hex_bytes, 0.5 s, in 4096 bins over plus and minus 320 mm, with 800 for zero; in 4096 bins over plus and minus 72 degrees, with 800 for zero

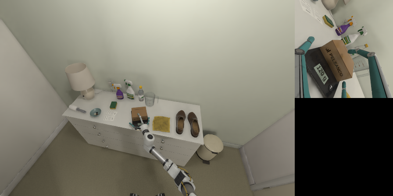R -91 982 700, -36 16 92, 78 -49 39, 157, tips 0 -112 193, 19 11 199, -104 61 188. Base. Head 0 46. Camera 997, 0 72 70, 100 0 0

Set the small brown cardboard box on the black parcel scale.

8EB7EC588800800800190800800800800800800800800800800800800800800
